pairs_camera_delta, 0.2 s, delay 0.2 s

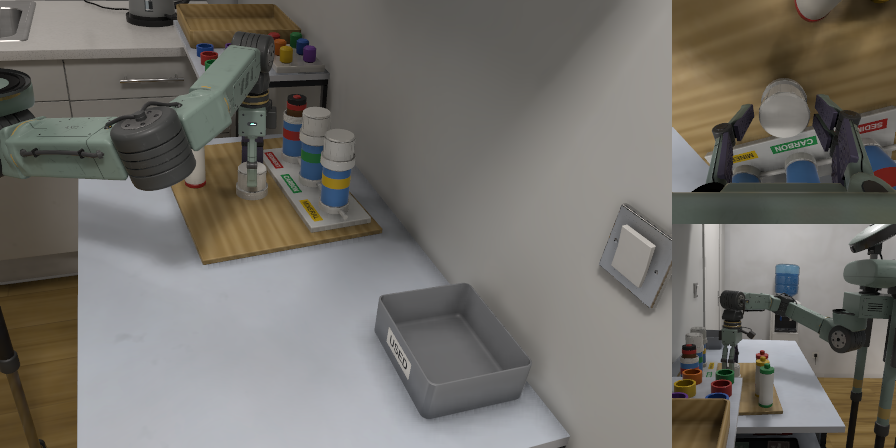R -173 -112 1254, -8 84 53, -10 -54 84, 76. Base. Camera 652, 8 -84 -53

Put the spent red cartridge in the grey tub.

position x=+1 y=-83 z=-27 rotation rx=-1.2 ry=+9.0 rz=+5.8 | base forward=+0 left=+0 turn_left=+0.0
